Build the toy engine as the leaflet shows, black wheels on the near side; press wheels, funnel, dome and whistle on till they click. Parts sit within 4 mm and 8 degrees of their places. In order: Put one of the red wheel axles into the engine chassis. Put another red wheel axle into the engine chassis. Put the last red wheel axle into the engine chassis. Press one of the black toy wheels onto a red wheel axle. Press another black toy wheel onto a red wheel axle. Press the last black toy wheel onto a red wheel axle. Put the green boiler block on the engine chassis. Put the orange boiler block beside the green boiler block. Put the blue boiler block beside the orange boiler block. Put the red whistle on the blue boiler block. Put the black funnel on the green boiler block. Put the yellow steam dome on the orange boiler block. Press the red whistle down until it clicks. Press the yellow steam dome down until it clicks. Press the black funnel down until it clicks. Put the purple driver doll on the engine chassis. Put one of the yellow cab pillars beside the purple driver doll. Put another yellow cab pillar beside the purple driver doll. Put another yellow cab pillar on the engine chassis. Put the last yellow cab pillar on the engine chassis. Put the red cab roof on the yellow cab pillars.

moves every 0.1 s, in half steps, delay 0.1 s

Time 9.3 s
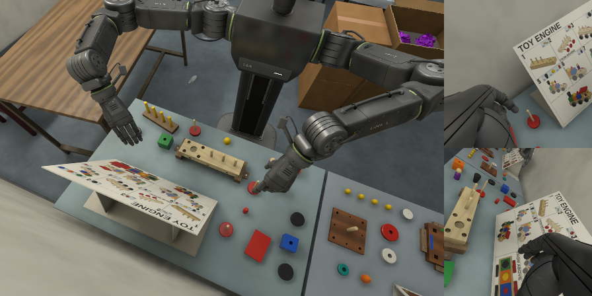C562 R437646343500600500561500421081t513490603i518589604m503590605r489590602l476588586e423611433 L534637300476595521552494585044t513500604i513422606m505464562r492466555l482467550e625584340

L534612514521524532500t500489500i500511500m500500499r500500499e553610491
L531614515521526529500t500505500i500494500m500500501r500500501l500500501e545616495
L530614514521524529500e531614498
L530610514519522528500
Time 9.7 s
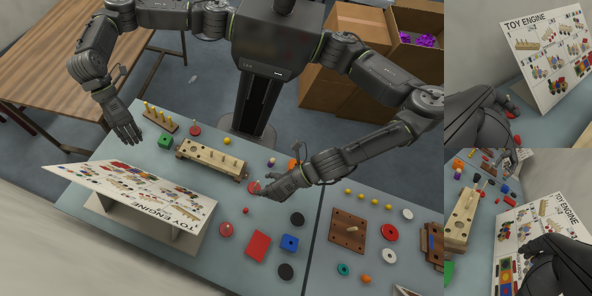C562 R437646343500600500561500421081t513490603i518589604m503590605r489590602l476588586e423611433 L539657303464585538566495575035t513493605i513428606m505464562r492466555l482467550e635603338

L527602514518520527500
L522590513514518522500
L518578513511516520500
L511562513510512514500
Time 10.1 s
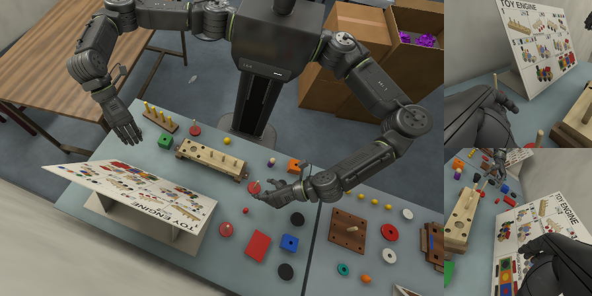C562 R437646343500600500561500421081t513490603i518589604m503590605r489590602l476588586e423611433 L543674305457574552575498566042t513498605i513424606m505464563r492466556l482467550e639622339

L506548512506508509500
L503528507504504505500
L502512504500502503500
hold
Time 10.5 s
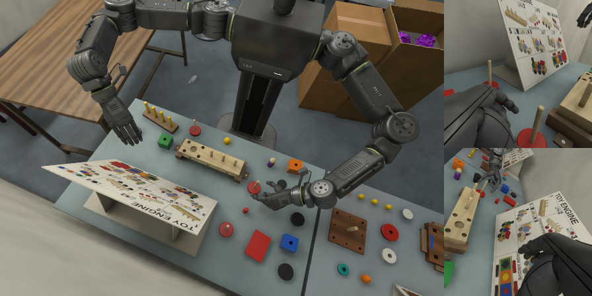C562 R437646343500600500561500421081t513490603i518589604m503590605r489590602l476588586e423611433 L544682307455569557578500562042t513498605i513424606m505464563r492466556l482467550e638631341

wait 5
L503498502
hold
hold
L500498503
hold
L500500503
L495514507
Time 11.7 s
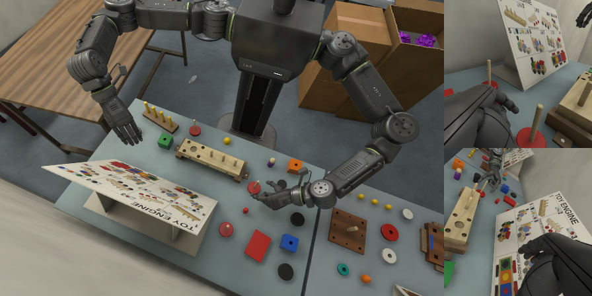C562 R437646343500600500561500421081t513490603i518589604m503590605r489590602l476588586e423611433 L544682307455569557578500562042t513498605i513424606m505464563r492466556l482467550e638632341

L491530513
L488540516e487518498
L487542518e485516497
L490536515
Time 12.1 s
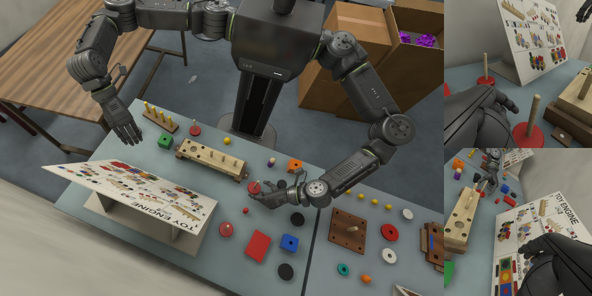C562 R437646343500600500561500421081t513490603i518589604m503590605r489590602l476588586e423611433 L542688310455569557579500562042t513498605i513424606m505464563r492466556l482467550e637635341

L492528511
L495514507
hold
L500500503
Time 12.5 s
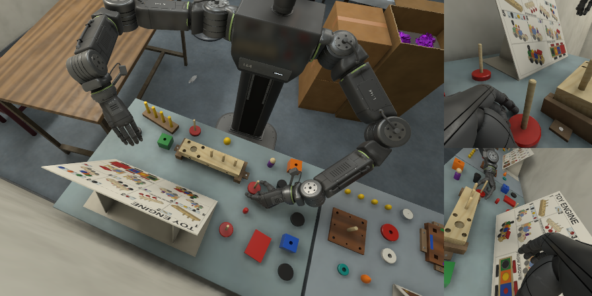C562 R437646343500600500561500421081t513490603i518589604m503590605r489590602l476588586e423611433 L541692311455569557578500562042t513498605i513424606m505464563r492466556l482467550e635636340

Lt500499500
R502498501 Lt500497500i500503500
hold
Lt499497500
Lt499497500i499503500
hold
Lt499497500
Li500502500
Lt500497500
L502500501i500503500
hold
Lt499497500
Li500503500
Lt499497500
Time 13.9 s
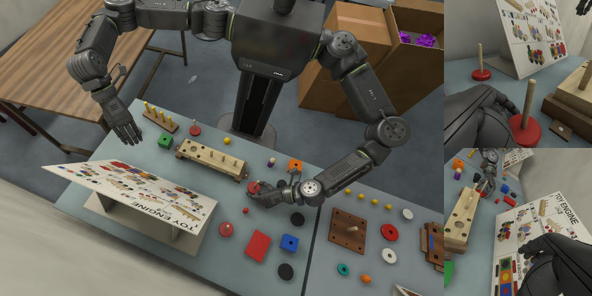C562 R437646343500600500561500421081t513490603i518589604m503590605r489590602l476588586e423611433 L541692311455569557578500562032t513491605i513429606m505464563r492466556l482467550e635636341

Lt499497500i499503500
Lt499497500i499503500
Lt499497500i499504500
Lt499496500
Lt499500500i500500499
Lt500493499i501506499m500500499r500500499l501500499
Lt500486497i501513498m500500497r500500497l501500498
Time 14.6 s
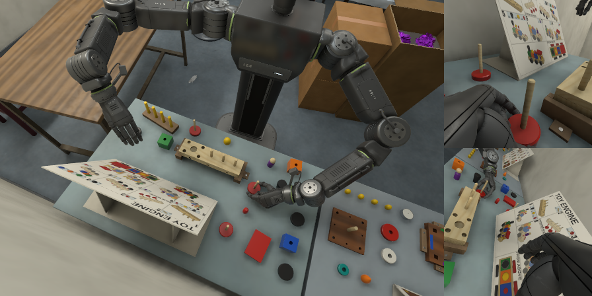C562 R437646343500600500561500421081t513490603i518589604m503590605r489590602l476588586e423611433 L541692311455569557578500562029t513489605i513431605m505464563r492466556l482467550e635636340

Lt500482497i501518498
Li501517498m500500497l500500498
L502492501t501482497i502520497m500500497r500500498l500500498
L502484501498500499500r500500498
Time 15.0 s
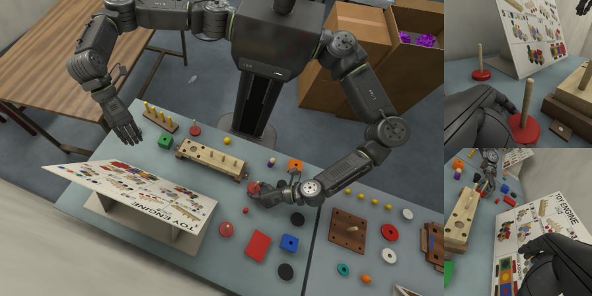C562 R437646343500600500561500421081t513490603i518589604m503590605r489590602l476588586e423611433 L541692311455569557578500562026t513487605i513432605m505463559r492466553l482467547e635636341

L496466502491504499500t501481496m500500497r500500498l501500498
L489452502483510496500
L480446503475516494500m500500497r500500498l500500498
L475450504467520491500
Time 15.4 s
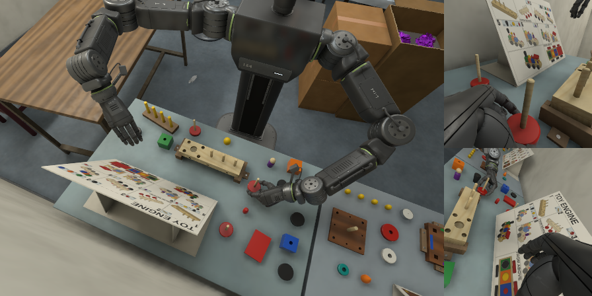C562 R437646343500600500561500421081t513490603i518589604m503590605r489590602l476588586e423611433 L539685311460575552581503558026t513487605i513433605m505463556r492466551l483467546e636631339

L469458505463522491500
L465468505463522491500m500499498r500499498l500499498
L459476505461524492500e462466478
L455482505461524492500
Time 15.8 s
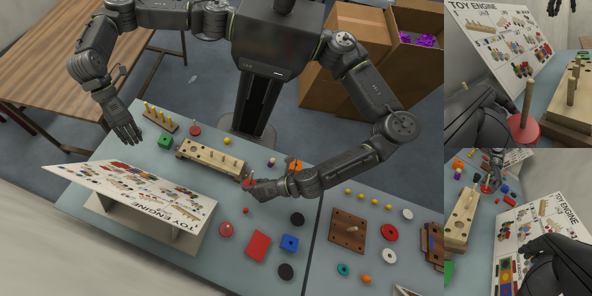C562 R437646343500600500561500421081t513490603i518589604m503590605r489590602l476588586e423611433 L534680311469586540588510547026t513487604i513433605m505463554r492466549l482466544e633626337

L452486505461522492500
L452490505463522491500r499499499l500499500
L451492507461522489500
L449494506461524489500
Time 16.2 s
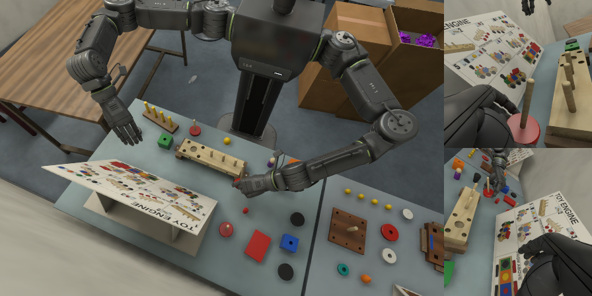C562 R437646343500600500561500421081t513490603i518589604m503590605r489590602l476588586e423611433 L526678311479595522594514530026t513487604i513433605m505462553r492465548l482465543e625620333

Re501498496 L447494506460524491500e440466484
L447494506461522492500
L448496507461522492500
L448498507461522492500
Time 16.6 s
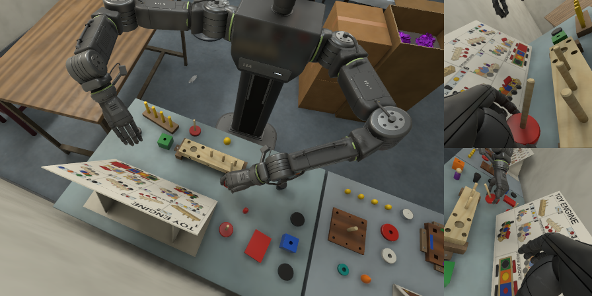C562 R437646343500600500561500421081t513490603i518589604m503590605r489590602l476588586e423611433 L516678311486599501598514513026t513487604i513433605m505462553r491465547l482465543e615614330

L449500506461522492500
L449498506460522491500
L451500507461522489500
L451498507461524489500
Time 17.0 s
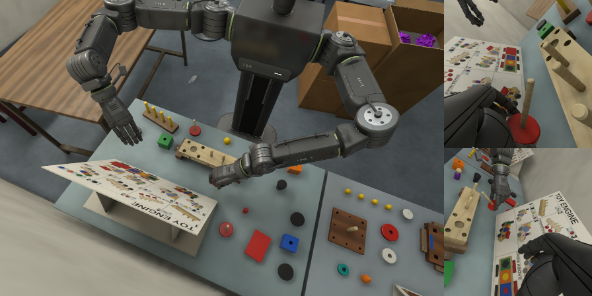C562 R437646343500600500561500421081t513490603i518589604m503590605r489590602l476588586e423611433 L507678311490597479599509496026t513487604i513433605m505462553r491465547l482465543e604610329

L454500506461524492500
L457500506461522492500e448492505
L459502505461522492500
L461502507461522492500
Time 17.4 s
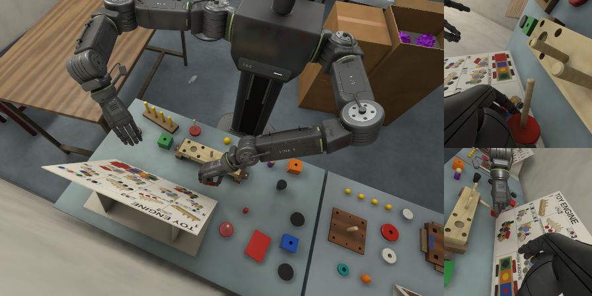C562 R437646343500600500561500421081t513490603i518589604m503590605r489590602l476588586e423611433 L497678311491589455598500479026t513487604i513433605m505462553r491465547l482465543e591608330

L467504506461524492500t502481496r500499499
L473510508463522491500
L480524508464520492500
L484540508470516494500
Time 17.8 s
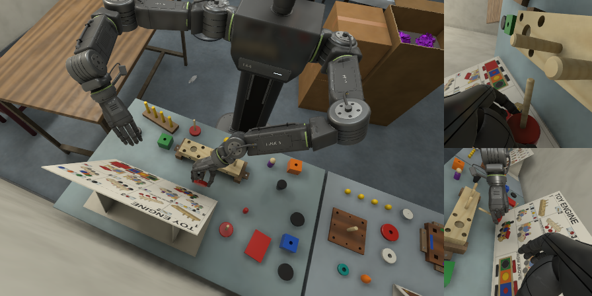C562 R437646343500600500561500421081t513490603i518589604m503590605r489590602l476588586e423611433 L491679312488577437594488467026t514487605i513432605m505462553r491464547l482465543e585610331

L493546507481512496500
L498540506490506497500
L502524504
L502510504
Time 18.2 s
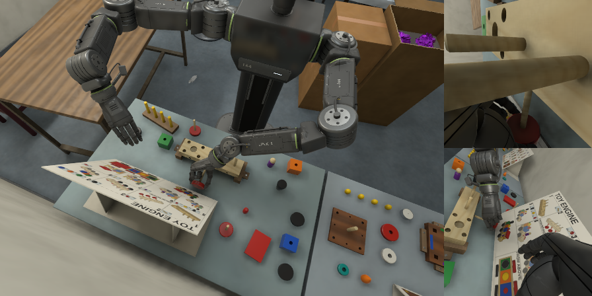C562 R437646343500600500561500421081t513490603i518589604m503590605r489590602l476588586e423611433 L490686312486571431591483464026t514487605i513432605m505462553r491464547l482465543e583616331

hold
hold
hold
L506496499503504500500
L507494497503506500500
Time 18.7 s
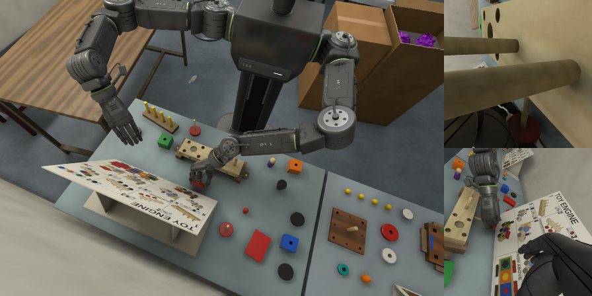C562 R437646343500600500561500421081t513490603i518589604m503590605r489590602l476588586e423611433 L490687312486571431591483463026t514487605i513432605m505462553r491464547l482465543e583616331

L507494497503506500500
hold
hold
hold
